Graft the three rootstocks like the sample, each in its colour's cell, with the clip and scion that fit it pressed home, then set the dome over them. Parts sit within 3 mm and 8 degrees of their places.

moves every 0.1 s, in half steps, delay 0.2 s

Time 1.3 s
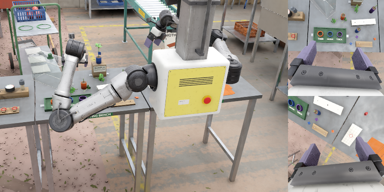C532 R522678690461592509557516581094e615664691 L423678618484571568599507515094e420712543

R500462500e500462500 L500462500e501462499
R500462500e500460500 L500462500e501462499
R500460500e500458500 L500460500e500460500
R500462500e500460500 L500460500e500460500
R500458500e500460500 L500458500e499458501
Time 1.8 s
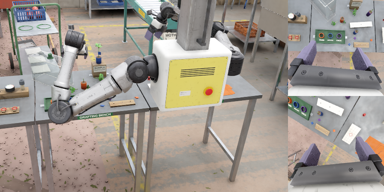C532 R522667690462592509557516581094e616653691 L423667618484571568599507515094e420702543

R500460500e500460500 L500460500e500460500
R500462500e500462500 L500462500e503464500
R500458500e500458500 L500458500e500458500
R500458500e500458500 L500460500e500458500
R500460500e500460500 L500460500e500460500
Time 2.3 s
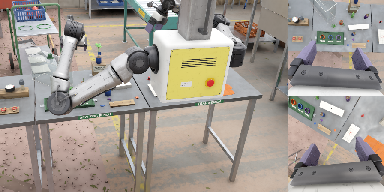C532 R522656690462592509557516581094e616642691 L423656618484571568599507515094e420690543

R500462500e500460500 L500460500e500460500
R500462500e500460500 L500460500e500460500
R500460500e500460500 L500460500e500460500
R500460500e500460500 L500460500e500460500
R500460500e500462500 L500462500e501462499
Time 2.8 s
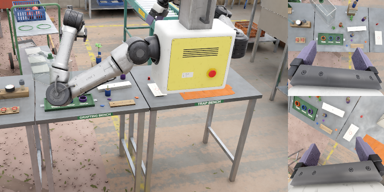C532 R522645690462592509557516581094e616631691 L423645618484571568599507515094e420679543

R500460500e500460500 L500462500e501462499
R500460500e500460500 L500460500e500462500
R500466500e500464500 L500464500e503464500
R500474500e503468500 L500472500e509472498
R500482500e503478500 L500484500e506482498
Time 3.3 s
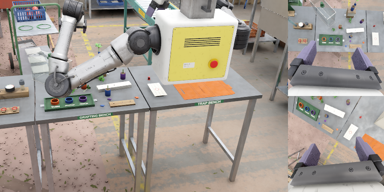C532 R522634690461592509557516581094e616620691 L423634618484571568599507515094e420669543

L500492500e501492499
R500498500
hold
hold
B500500501
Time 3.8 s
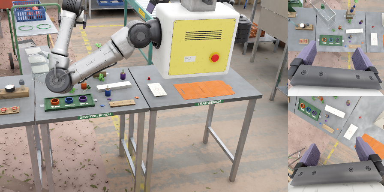C532 R522631690462592509557516581094e616617691 L423631618484571568599507515094e421666543

B500500504
B500500511
B500500518
B500500525
B500500531
B500500537
